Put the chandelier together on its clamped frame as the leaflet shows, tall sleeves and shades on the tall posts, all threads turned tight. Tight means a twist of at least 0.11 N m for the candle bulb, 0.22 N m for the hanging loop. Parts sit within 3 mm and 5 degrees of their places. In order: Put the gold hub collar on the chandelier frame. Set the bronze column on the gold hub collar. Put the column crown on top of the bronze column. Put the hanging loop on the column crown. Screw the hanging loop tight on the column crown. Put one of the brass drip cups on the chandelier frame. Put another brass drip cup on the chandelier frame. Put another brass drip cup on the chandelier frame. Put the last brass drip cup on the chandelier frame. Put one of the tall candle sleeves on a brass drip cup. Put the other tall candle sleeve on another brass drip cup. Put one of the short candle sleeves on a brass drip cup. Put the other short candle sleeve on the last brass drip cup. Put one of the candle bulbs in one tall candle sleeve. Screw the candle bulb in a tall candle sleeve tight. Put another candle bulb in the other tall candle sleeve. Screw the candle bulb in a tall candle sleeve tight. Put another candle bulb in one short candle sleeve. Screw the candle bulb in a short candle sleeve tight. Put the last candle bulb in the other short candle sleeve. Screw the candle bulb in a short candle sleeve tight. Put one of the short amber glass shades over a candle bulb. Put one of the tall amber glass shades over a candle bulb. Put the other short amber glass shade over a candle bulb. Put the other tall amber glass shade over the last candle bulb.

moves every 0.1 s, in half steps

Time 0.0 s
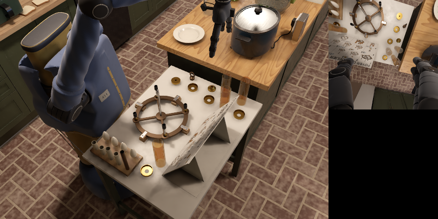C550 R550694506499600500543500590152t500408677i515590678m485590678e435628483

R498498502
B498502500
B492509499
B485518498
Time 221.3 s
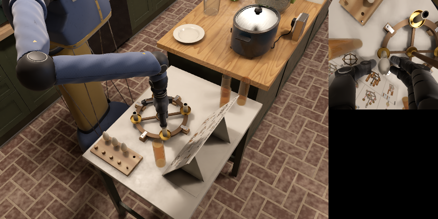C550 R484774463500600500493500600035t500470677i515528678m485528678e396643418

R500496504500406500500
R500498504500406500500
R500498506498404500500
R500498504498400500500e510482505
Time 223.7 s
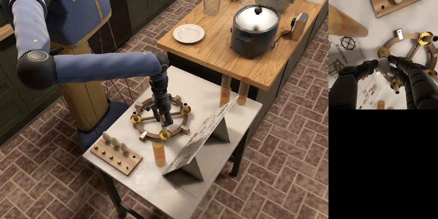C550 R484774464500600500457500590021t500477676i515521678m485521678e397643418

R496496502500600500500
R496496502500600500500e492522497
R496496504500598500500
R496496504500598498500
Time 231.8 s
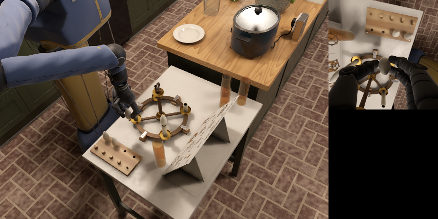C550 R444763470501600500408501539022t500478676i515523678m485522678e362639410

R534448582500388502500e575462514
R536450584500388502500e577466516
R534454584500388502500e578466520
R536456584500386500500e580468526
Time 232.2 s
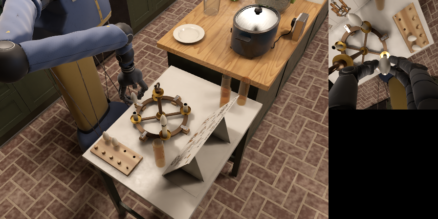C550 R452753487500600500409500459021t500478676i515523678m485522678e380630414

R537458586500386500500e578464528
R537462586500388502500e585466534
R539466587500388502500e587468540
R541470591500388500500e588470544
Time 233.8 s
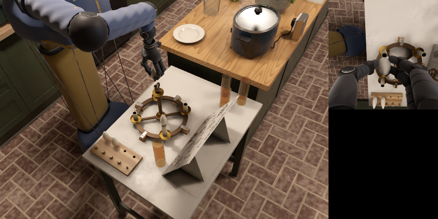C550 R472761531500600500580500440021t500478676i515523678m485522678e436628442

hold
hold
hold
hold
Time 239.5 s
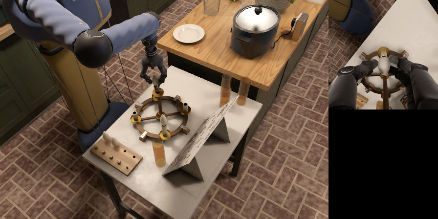C550 R473772530500600499600500505026t500475677i515524678m485522678e436643440

R500498500500412500500t500497500i500503500m500504500
R500496502500406500500t500497500m500503500
R500498502500406500500m500502500e496490498
R500498502500406500500
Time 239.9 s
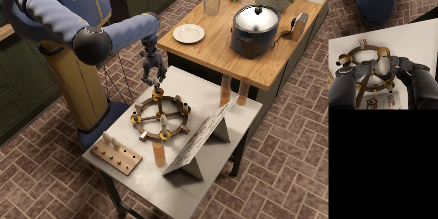C550 R473772530500600500571500571033t500471677i515527678m485527678e436640441

R502498502498406500500
R500498502498406500500e496506496
R500498504500406502500
R500498504500404502500
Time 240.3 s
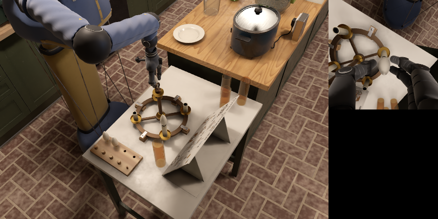C550 R473772530500600500509500600034t500471677i515527678m485527678e436639441

R502496504498402500500e502484502
R502498504498400500500
R500498504498400500500e504482506
R500498504500400500500
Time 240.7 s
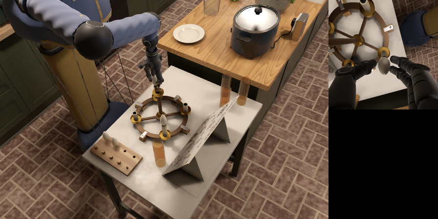C550 R473772530500600500441500581034t500471677i515527678m485527678e438636442

R500496504500400500500e500482504
R498498504500400500500
R498498506498400500500
R498498504498400500500e507482510
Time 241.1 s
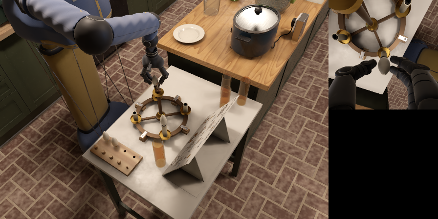C550 R474772530500600500404500529034t500471677i515527678m485527678e439632444

R498498504500400500500
R498498504500400500500
R496498504500400500500e503484508
R498498504498400500500
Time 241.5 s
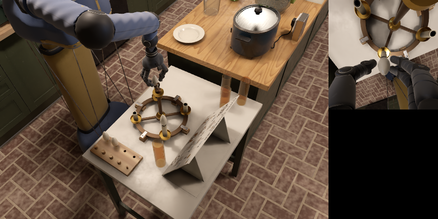C550 R473772531500600500414500450034t500471677i515527678m485527678e440628446

R498496504498400500500
R496498504500400502500e500484504
R496498502500400502500
R498498502498400500500
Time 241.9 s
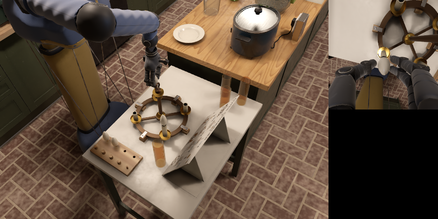C550 R473772531500600500470500405034t500471677i515527678m485527678e442624448

R498498502500400500500e503482508
R496498502500400500500
R498496500500400500500
R498498500498400500500e503482508
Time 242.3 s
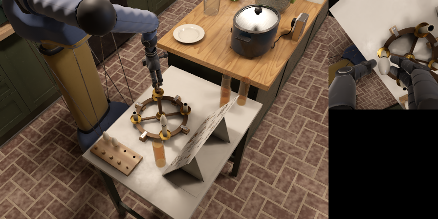C550 R473772531500600500541500409034t500471677i515527678m485527678e443620451

R498498500498400500500
R498498504500426500500
R498496502500466500500
hold
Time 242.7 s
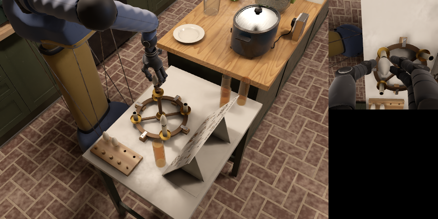C550 R472772531500600500581500441034t500471677i515527678m485527678e443617452

hold
Rt500501500
R500498504500506500500t500505500i500496500m500496500
R500498504500512500500
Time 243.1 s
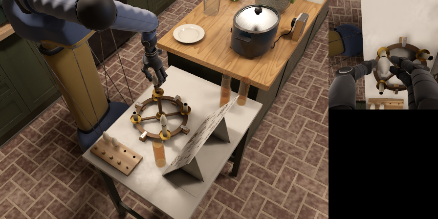C550 R472772531500600500580500440032t500472677i515527678m485527678e443617452

R498498504500518500500t500505500i500496500m500496500
R498498502500526500500t500502500i500496500m500496500e498504498
R500498504500554500500t500500499i500496500m500496500
R500498504500582500500i500501500m500496500
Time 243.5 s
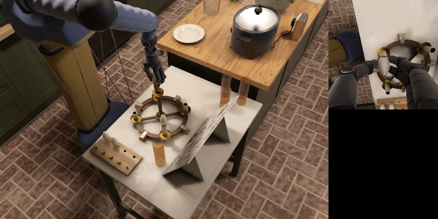C550 R473772531500600500564500423024t500475677i515522678m485522678e443618452

R500500504500596500500t500502500i500501500m500500499e491524483
R500500504500598500500t500506499i500498499m500498499
R500498504500600500500t500509498i500494499m500496499e493522486
R502498504500600498500t500510497i500492498m500494499
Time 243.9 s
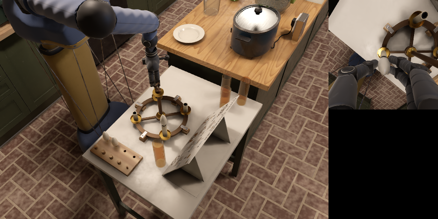C550 R473772531500600500499500400023t500476677i515522678m485521678e442622449

R502498504500598498500e491520485
R502498502500598498500m500494498
R502498502500598500500t500509497
R502498502500598500500e491520487
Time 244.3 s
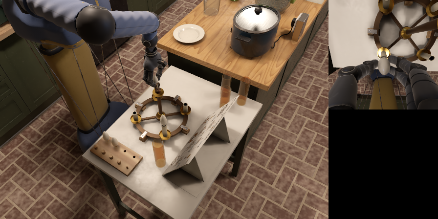C550 R473773531500600500440500420021t500477677i515522678m485520678e441627447

R502498502500600500500
R500498502500600498500e489518485
R500498500500598498500
R500498500500598500500
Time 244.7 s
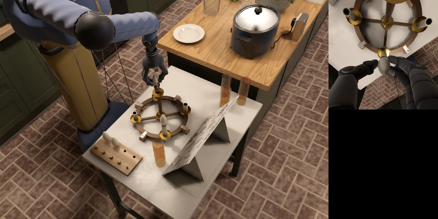C550 R473773531500600500401500488021t500477677i515522678m485520678e440631445

R500498500500598500500e489520485
R500498500500598498500
R500498500500600498500e489516487
R498498500500600500500
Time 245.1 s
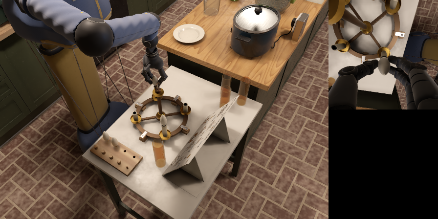C550 R474773530500600500418500557021t500477677i515522678m485520678e438635443

R498498500500600500500
R498498502500598498500e489522489
R498498502500598498500
R498498502500598500500e491518491
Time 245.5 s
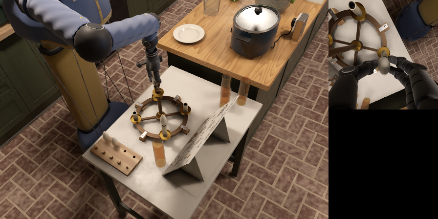C550 R473773530500600500467500594021t500477677i515522678m485520678e437639441

R498498502500600500500
R498498502500598500500e491512491
R496498502500598498500
R496498502500598498500
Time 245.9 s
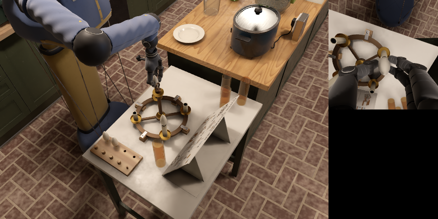C550 R473773530500600500537500593021t500477677i515522678m485520678e436642440

R496498504500600500500e489522489
R498498504500598500500
R498498504500600500500e491514491
R498498504500600500500
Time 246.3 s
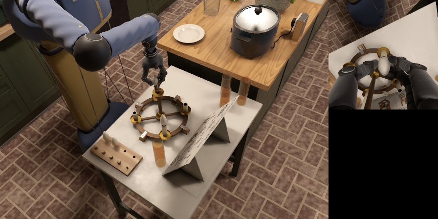C550 R473773530500600500593500536021t500477677i515522678m485520678e434646439

R498498504500596500500
R498498504500566498500e491512493
R498498504500528498500
hold
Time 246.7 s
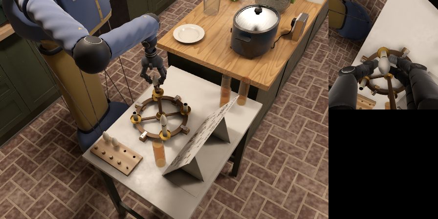C550 R472773530501600500599499489021t500477677i515522678m485520678e434648439

hold
R500496502500494500500t500507498m500495499
R500494502500482500500t500503499i500497499m500498499
R500494502500452500500t500499500i500501500m500501500
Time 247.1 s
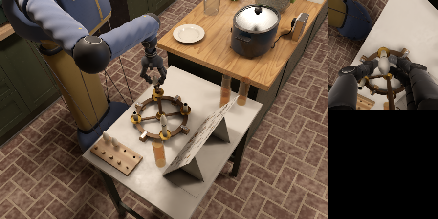C550 R472773530500600500600500492022t500477677i515522678m485520678e434648438

R500496502498422500500t500498500i500502500m500502500e500484500
R500496502498406500500t500497500i500503500m500503500
R500496502498402500500t500497500i500504500m500504500
R500498502500400502500t500496500m500505500e500486502
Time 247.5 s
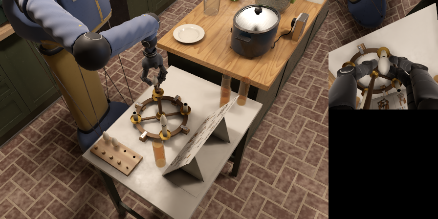C550 R473772530501600500584500554029t500473677i515525678m485524678e435645439

R500498502500400502500
R502498502498400500500
R500498502498400500500e500486500
R500498504500400500500m500501500
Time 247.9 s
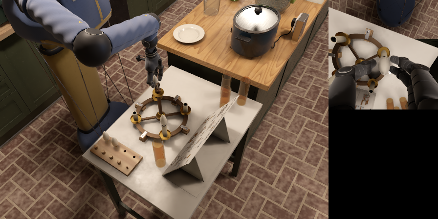C550 R473773530500600500535500594034t500470677i515527678m485527678e436641440

R502498504500400500500e500482502
R502496502498400500500
R500496504498400500500
R498498504498400500500e502486504
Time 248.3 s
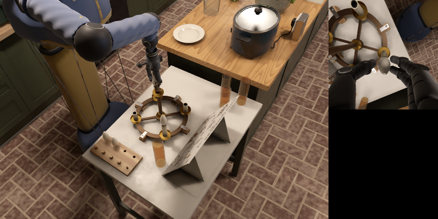C550 R473773530500600500455500589035t500470677i515527678m485528678e437638442

R500498504500400500500
R500498504500400500500e502482506
R500498506498400500500
R500498506498400500500
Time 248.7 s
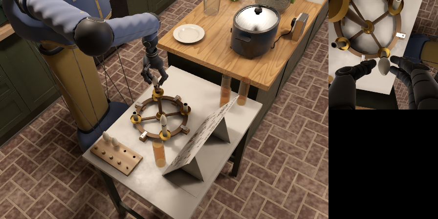C550 R474773531500600500407500536035t500470677i515527678m485528678e439633444

R498498504500400500500e500484504
R498498502500400500500
R498496504498400500500
R496498506498400500500e505484508
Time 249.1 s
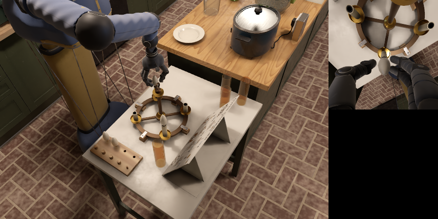C550 R474773531500600500407500464035t500470677i515527678m485528678e440630446

R496498504500400500500
R496498502500400502500e500482504
R496496502498400502500
R498498504498400500500
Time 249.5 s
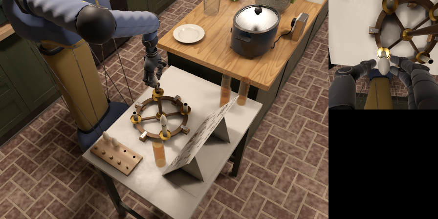C550 R473773531500600500454500411035t500470677i515527678m485528678e442625448

R498498504500400500500e500484506
R496498502500400500500
R496496500500400500500
R498496500500400500500e501480508
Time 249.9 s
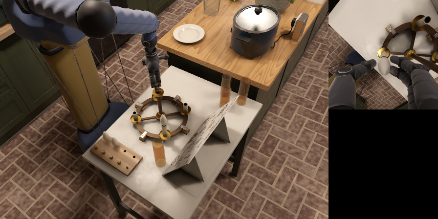C550 R473773531500600500517500401035t500470677i515527678m485528678e442622450

R498498502498400500500
R498498502498400500500
R498498502500430502500
R500498500500468500500
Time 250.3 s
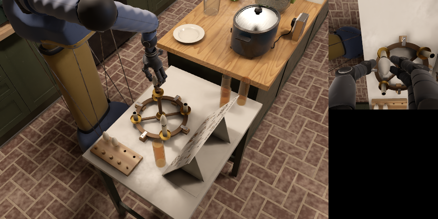C550 R472773531500600500579500439035t500470677i515527678m485528678e444618452

hold
hold
R498496504500508500500t500503500i500498500m500499500
R498496504500514500500t500506500i500495500m500495500
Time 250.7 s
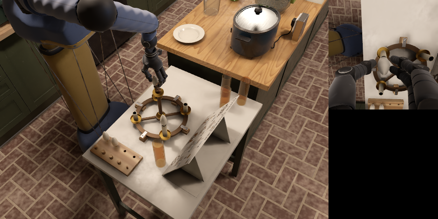C550 R473773531501600500581500441035t500470677i515527678m485528678e443618452

R498498504500518500500t500506500i500495500
R500500502500526500500t500506500i500495500m500495500e500504500
R500498502500554500500t500501499i500494500m500495500
R500498504500582500500i500500499m500495500
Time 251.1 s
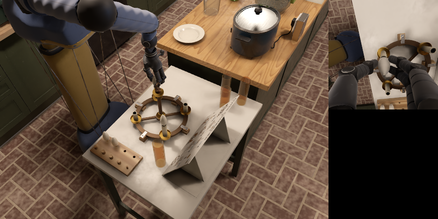C550 R472773531500600500570500428024t500476678i515522678m485523678e443618452

R500500504500596500500t500501499i500501499m500495500
R500498504500598500500t500503499i500497499m500499500e493522486
R500498504500600500500t500506499i500494499m500498499
R502498506500598498500t500509497i500491498m500496498e493520486
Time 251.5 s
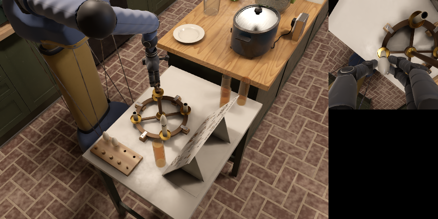C550 R473773531500600500499500400023t500475677i515521678m485520678e442623449

R502498504500598498500t500510497m500494498
R500498504500598500500m500493498e491522485
R502498502500600500500i500492498
R502498502500598500500e491520487
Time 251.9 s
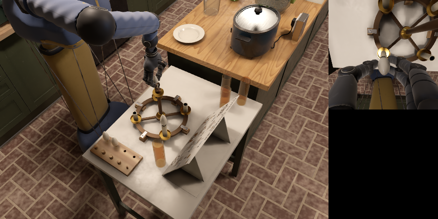C550 R473773531500600500433500426021t500477677i515521678m485520678e441628447

R502498502500598498500
R502498502500598498500e491520489
R500498502502600498500
R500498502502600500500e487520485
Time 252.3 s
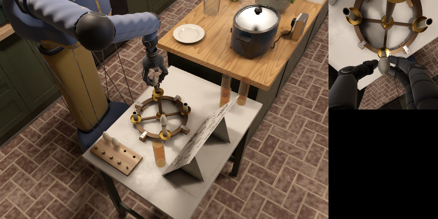C550 R473773531500600500401500488021t500477677i515521678m485520678e439631445

R500498500500600500500
R500498500500598500500
R500498502500598498500e489518487
R500498500500598498500
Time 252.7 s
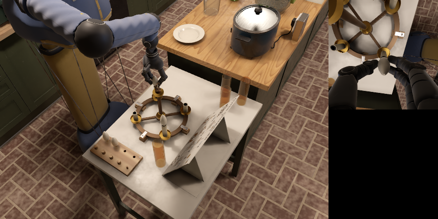C550 R473773530500600500413500549021t500477677i515521678m485520678e438635443

R500498500500600500500
R500498500500598500500e489520489
R498498500500598498500
R498498502500598498500e489518489
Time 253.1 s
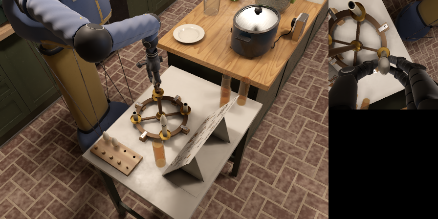C550 R473773530500600500475500597021t500477677i515521678m485520678e437639441

R498498502500600500500
R498498502500600500500e491516491
R498498502500600500500
R498498502500598500500
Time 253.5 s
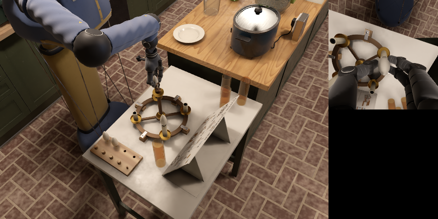C550 R473773530500600500546500589021t500477677i515521678m485520678e435643440

R498498502500598500500e491518493
R496498502500600498500
R496498504500598498500e491514493
R498498504500598500500
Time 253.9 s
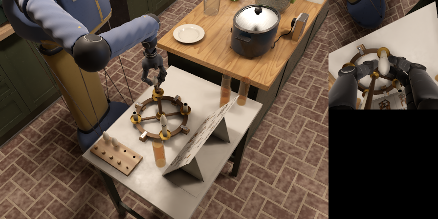C550 R473773530500600500589499545021t500477677i515521678m485520678e434646439

R498498504500596500500
R498498504500566500500
R498498502500528500500
Re498494500
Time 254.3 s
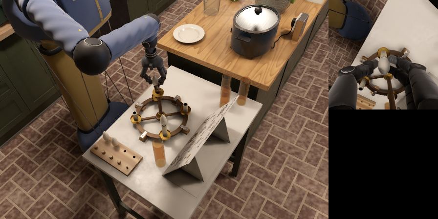C550 R473773530500600500600500490021t500477677i515521678m485520678e434649438

hold
hold
R498498502500500500500
hold
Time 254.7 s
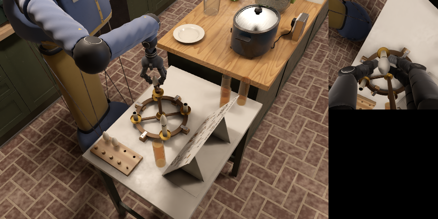C550 R473773530500600500599500490021t500477677i515521678m485520678e434648438

R498498502498498500500t500505498i500495498m500496498
R498496502498492500500t500501500i500499500m500499500
R498496502500476500500t500499500i500501500m500501500
R500496502500444500500t500498500i500502500m500503500
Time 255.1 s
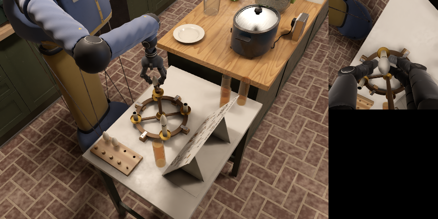C550 R473773530500600500600500497023t500476677i515522679m485521678e434648438

R500496500498416500500t500496500i500503500m500504500e500484500
R500498502498404500500t500495500i500505500m500507500
R502498504498402500500t500497500m500505500
R500498502500404502500e498488500
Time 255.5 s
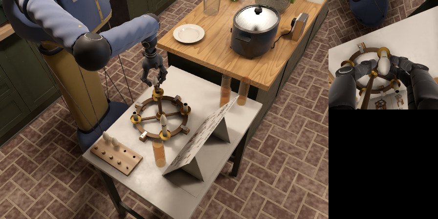C550 R473773530501600500581500559034t500471677i515527679m485527678e435645439

R502496502500404502500
R500496502500404500500e500486504
R500498504498402500500
R502498504498400500500e502486502
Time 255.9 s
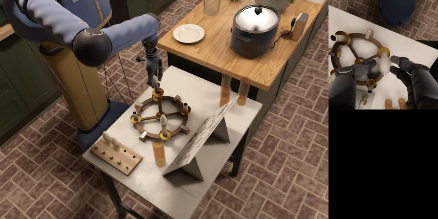C550 R473773530500600500532500595035t500471677i515528679m485528678e436642440

R502498504500400500500e500484502
R502498502500400500500
R500498502498400500500e504484506
R498498504498400500500
